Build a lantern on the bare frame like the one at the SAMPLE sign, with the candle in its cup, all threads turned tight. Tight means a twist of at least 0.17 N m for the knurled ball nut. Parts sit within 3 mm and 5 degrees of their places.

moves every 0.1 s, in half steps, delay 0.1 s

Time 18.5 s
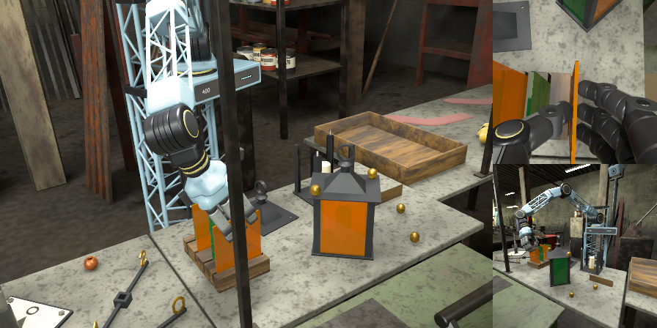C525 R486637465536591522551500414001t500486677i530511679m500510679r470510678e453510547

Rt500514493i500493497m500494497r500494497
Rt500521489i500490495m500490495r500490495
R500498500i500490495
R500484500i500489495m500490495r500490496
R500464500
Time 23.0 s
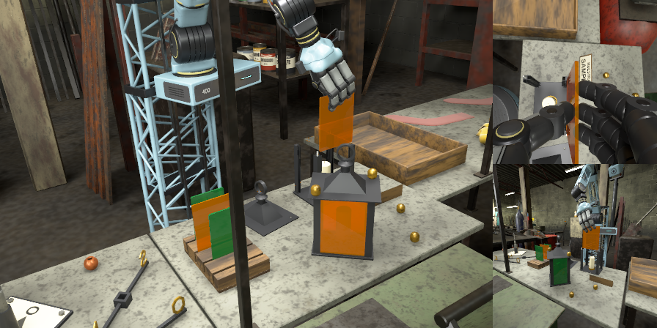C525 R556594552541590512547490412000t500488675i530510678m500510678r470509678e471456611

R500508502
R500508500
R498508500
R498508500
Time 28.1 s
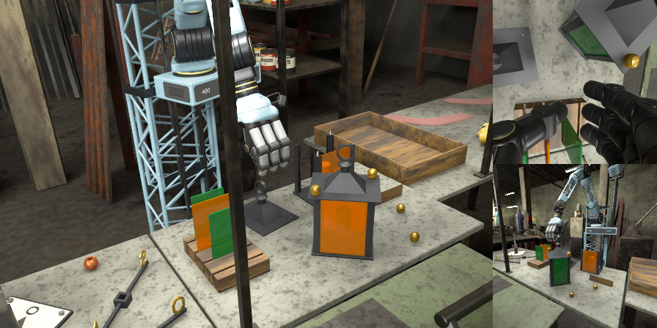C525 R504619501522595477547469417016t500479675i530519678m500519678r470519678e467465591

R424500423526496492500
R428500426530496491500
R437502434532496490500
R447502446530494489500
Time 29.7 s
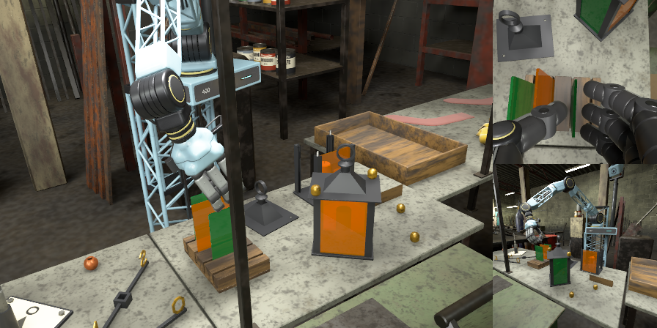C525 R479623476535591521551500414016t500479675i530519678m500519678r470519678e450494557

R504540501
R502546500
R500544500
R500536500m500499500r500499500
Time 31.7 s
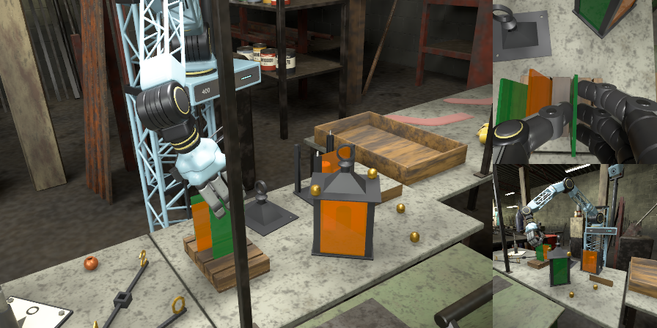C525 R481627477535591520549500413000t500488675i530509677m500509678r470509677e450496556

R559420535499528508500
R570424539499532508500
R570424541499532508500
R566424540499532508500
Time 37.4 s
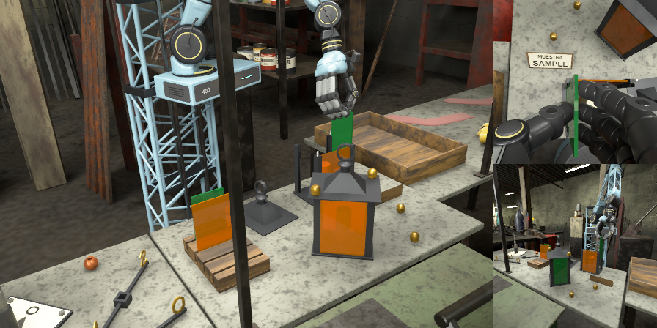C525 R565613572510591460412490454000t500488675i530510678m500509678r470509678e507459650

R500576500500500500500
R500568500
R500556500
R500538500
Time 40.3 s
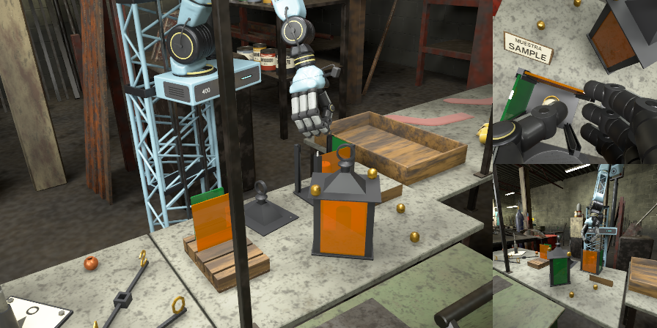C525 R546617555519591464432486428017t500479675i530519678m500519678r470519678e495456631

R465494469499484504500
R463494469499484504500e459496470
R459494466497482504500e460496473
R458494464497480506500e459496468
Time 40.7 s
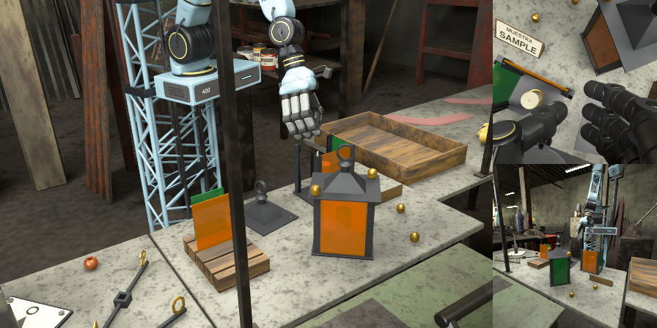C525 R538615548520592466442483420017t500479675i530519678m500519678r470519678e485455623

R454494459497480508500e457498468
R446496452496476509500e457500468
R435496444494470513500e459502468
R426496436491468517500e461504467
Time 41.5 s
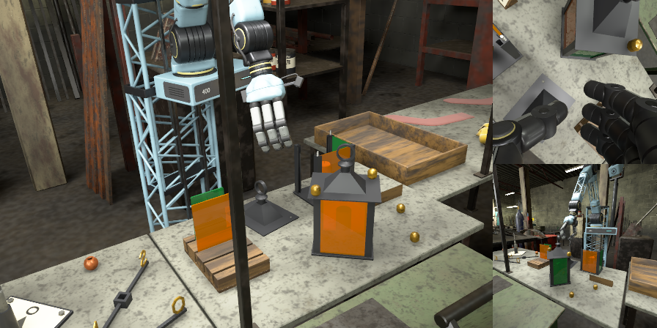C525 R513614526518592466481469407017t500479675i530519678m500519678r470519678e468456609

R461502467501480504500e461508471
R463502467502482502500
R463504467504482501500
R461502467504482501500e451514467
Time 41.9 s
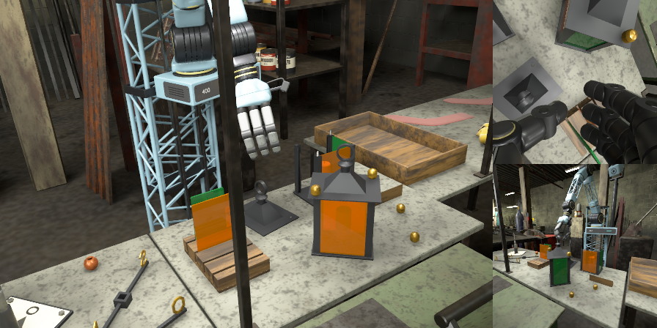C525 R504614518520593469495469405017t500479675i530519678m500519678r470519678e459457602

R461502467506482501500e459514470
R456504460511476498500e450522461
R446506452515472497500e439532446
R441508445518470493500e430540439
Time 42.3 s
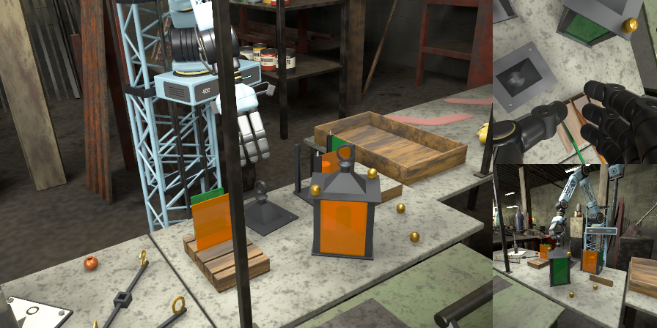C525 R495615511524594477511474404017t500479675i530519678m500519678r470519678e449461594

R444508447520470491500e429550434
R446508450522470492500e435556433
R444508449521472494500e443562433
R448510452521472494500e453566435
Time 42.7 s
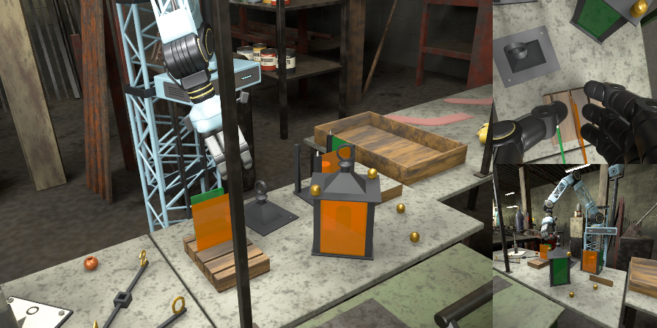C525 R483617499531595498532487406017t500479675i530519678m500519678r470519678e434471581

R451512457519474493500
R463520467515480495500
R479528480509488496500
R494522491504496499500
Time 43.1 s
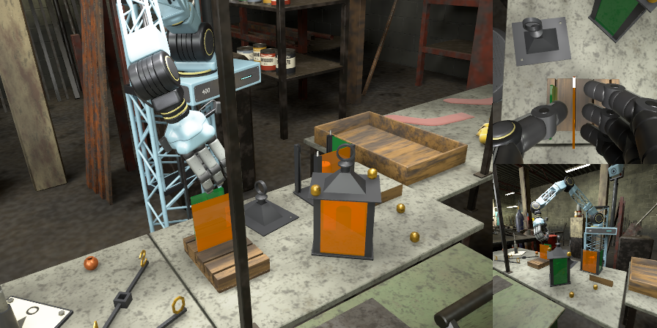C525 R473620490534592518549499413017t500479675i530519678m500519678r470519678e426485567

hold
hold
hold
hold
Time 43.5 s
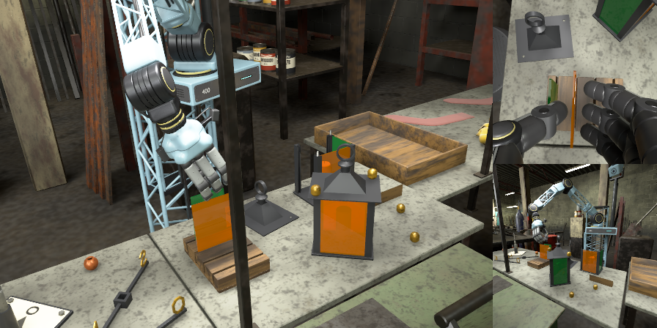C525 R472622489535592520550500414017t500479675i530519678m500519678r470519678e425488565

R502518498500498500500
R503534494
R503548494
R503548496
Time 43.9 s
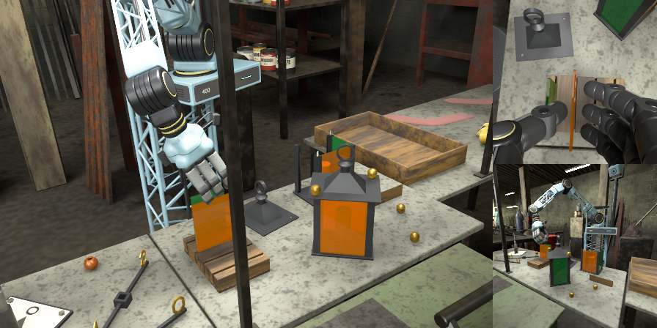C525 R472626489534592521551500414017t500479675i530519678m500519678r470519678e425491563

R505540495
R506530489498500500500i500498500m500498500r500498500
R503518492t500504501i500495500m500495500r500495500
R500508498m500495500r500495500
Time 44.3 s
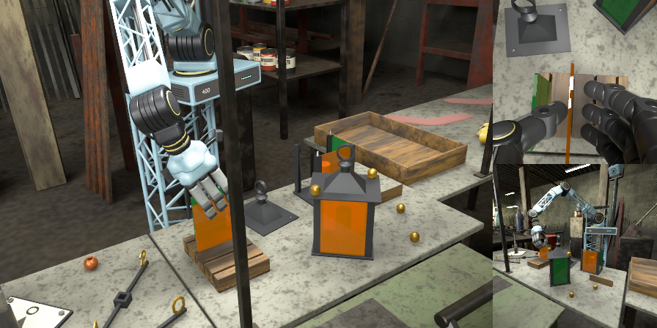C525 R473635487534592520551500414016t500479675i530519678m500519678r470519678e426496558

R500502500t500504500i500495500m500495500r500495500
Rt500506500i500495500m500495500r500494500
Ri500495500m500495500r500495500
Rt500505500i500495500m500495500r500494500
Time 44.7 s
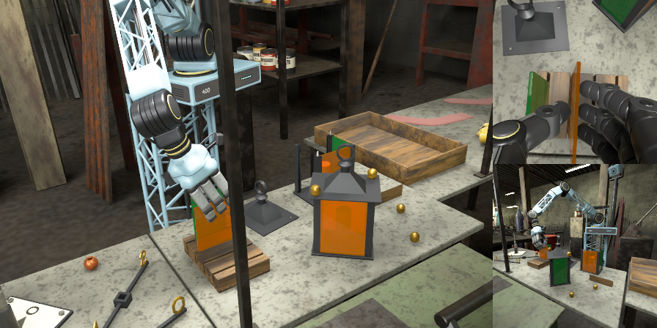C525 R474637487535592520551500414006t500484676i530513678m500513678r470512678e426497557

Rt500501500i500499500m500499500r500499500
Rt500508496i500496498m500496498r500496498
Rt500516492i500492496m500493496r500493496
Rt500521489i500489495m500490495r500490495
R500496500
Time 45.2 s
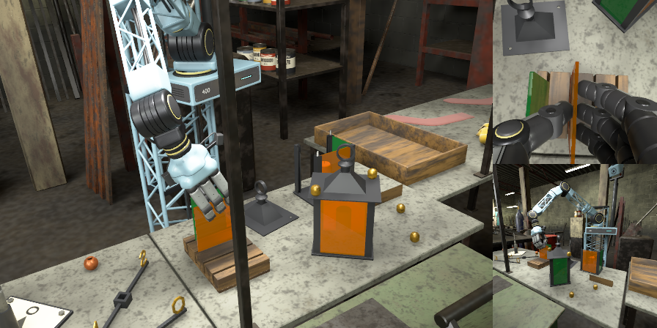C525 R473637487535592520551500414000t500487676i530510678m500509678r470509678e425497558

R500480500m500490496r500490496
R502460502
R510438510
R523424518
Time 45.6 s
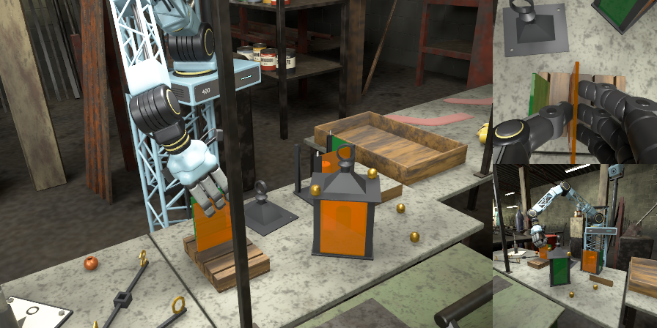C525 R474632487535592520551499414000t500487675i530510678m500509678r470509678e426495559

R543422530
R561430544500500498500
R570436549498502498500
R568436551
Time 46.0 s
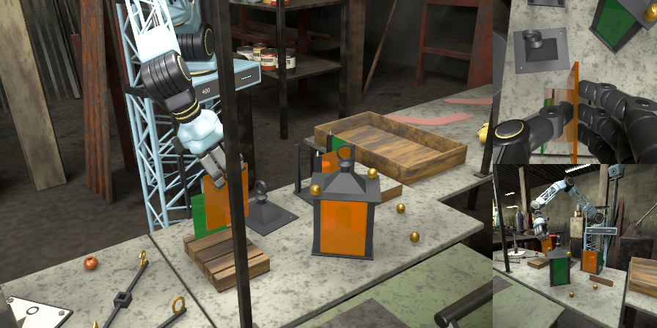C525 R482617493535592519551499414000t500488675i530510678m500509678r470509678e430483568

R568434551
R568436549500500498500
R568438551498500498500
R568440553
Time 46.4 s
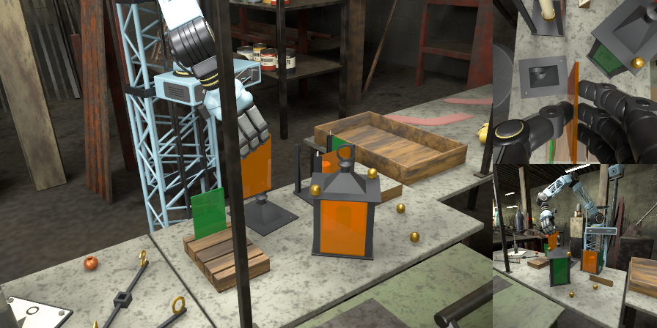C525 R498603504536592518550497413000t500488675i530510678m500509678r470509678e437472579

R569442555498502498500e521462551
R571446557e519466550
R569450559
R572456564498500498500
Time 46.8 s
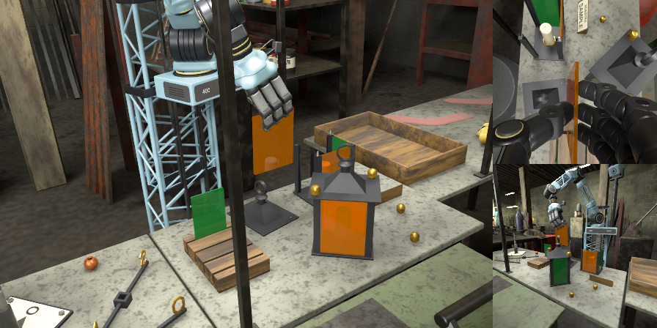C525 R513590516537592516549495413000t500488675i530510678m500509678r470509678e442463591

R573464568
R568472573
R567484577500502498500
R567492581498502498500
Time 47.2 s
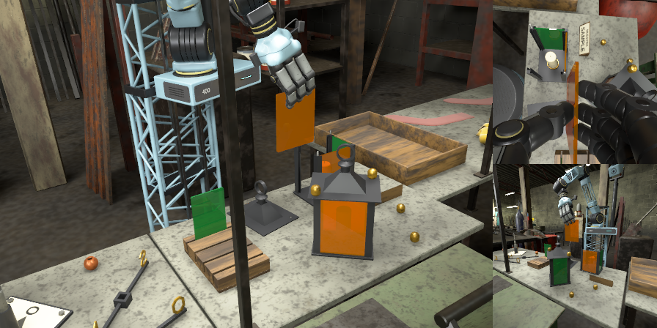C525 R528582531538591515549494413000t500488675i530510678m500509678r470509678e448456603

R562496584
R553498587498500498500
R540500593
R527500598498502498500
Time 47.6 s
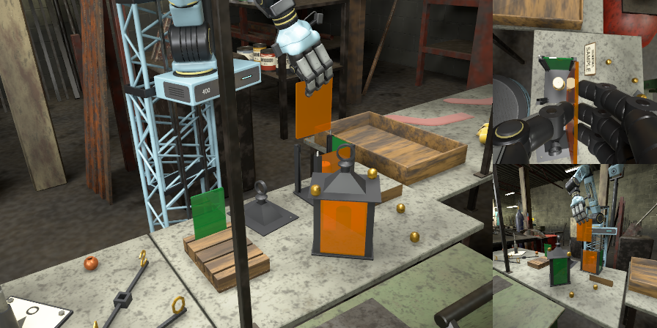C525 R542582550539591513548492412000t500488675i530510678m500509678r470509678e453452613

R508504593
R494510578
R490522553500500498500
R495534530
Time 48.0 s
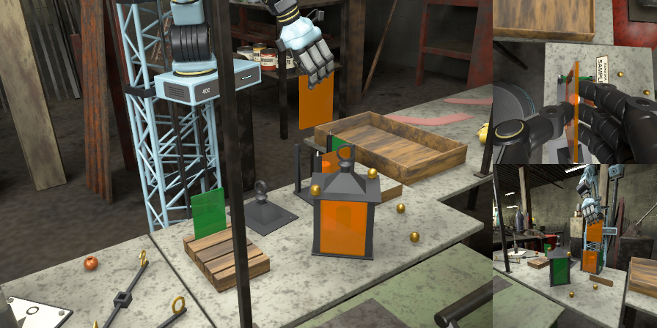C525 R544583570540591511547490412000t500488675i530510678m500509678r470509678e454448627

R498538512
R499534504e496508465
R498520502
hold
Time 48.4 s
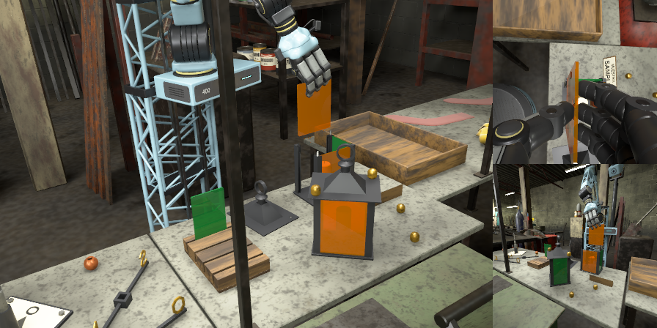C525 R544591574541591512547490412000t500488675i530510678m500509678r470509678e454449624

hold
hold
hold
R500502498
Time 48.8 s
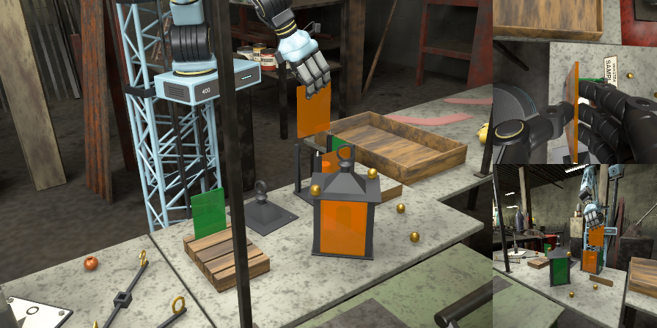C525 R544592574541591512547490412000t500488675i530510678m500509678r470509678e454449623

R502506498
R503508496500500502500
R501508496
R500508498498498502500
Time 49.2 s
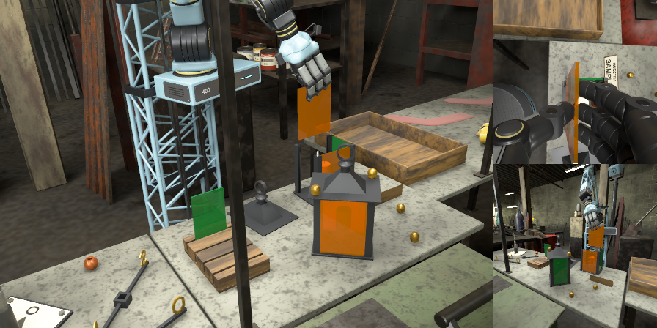C525 R544593574540591511547491412000t500488675i530510678m500509678r470509678e454449621

R498508498
R500508500
R500508500
R500508500
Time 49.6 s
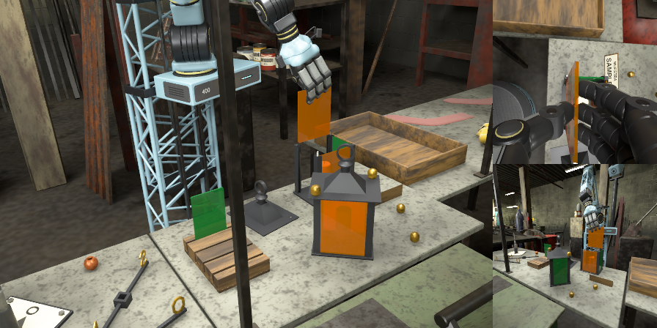C525 R544595573539591511548490413000t500488675i530510678m500509678r470509678e455450619

R500508500
R500508500
R500508500t500518491i500489495r500489495
hold
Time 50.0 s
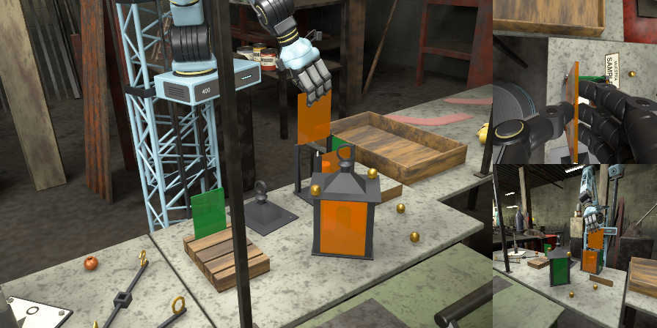C525 R544597573539591511548490413000t500488675i530510678m500509678r470509678e455451617

hold
hold
R500514502
R500534502
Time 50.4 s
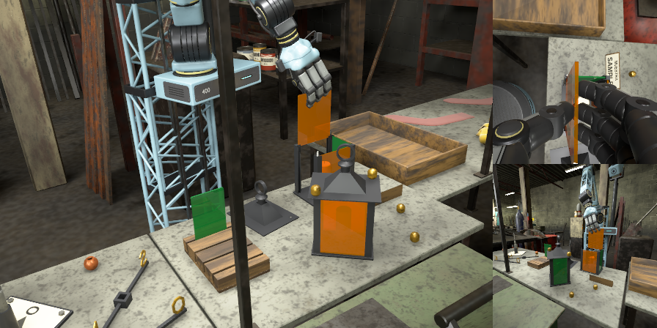C525 R544598573539591511548490413000t500488675i530510678m500509678r470509678e455451617

R500554502
R497568504498502498500
R497576504
R500578502
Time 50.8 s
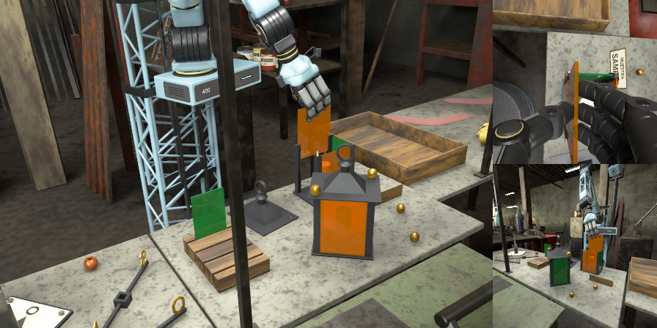C525 R544611574540591510547489412000t500488675i530510678m500509678r470509678e456455606

R502580502
R500578502498500500500
R500566502
R502552502
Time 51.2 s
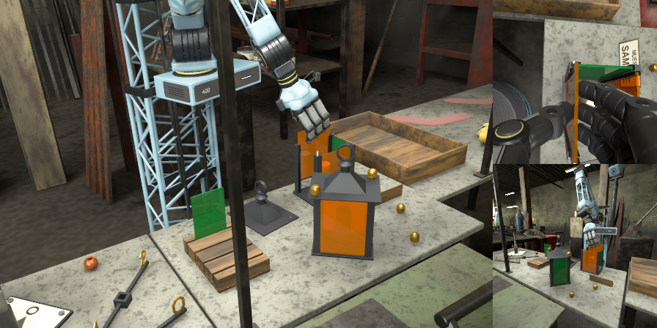C525 R544629574540591510547489412000t500488675i530510678m500509678r470508678e459465589

R502538500
R502526500t500514494i500492497m500492497r500492497
R502512500t500505498i500497499m500497499r500497499
R502504502t500499500i500501500m500501500r500501500
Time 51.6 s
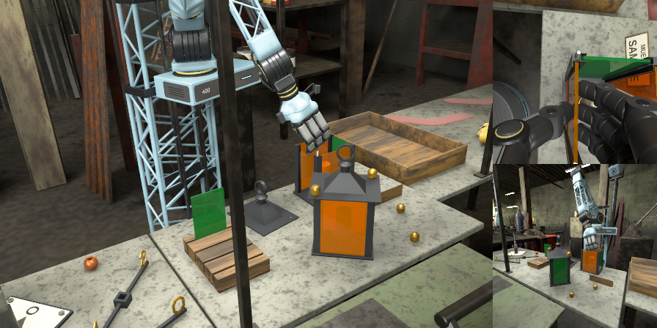C525 R544637574540591510547489412000t500487675i530510678m500509678r470509678e461472580

hold
Rt500499500i500501500m500501500
R502498500r500501500
Rt500497500i500503500m500503500r500503500
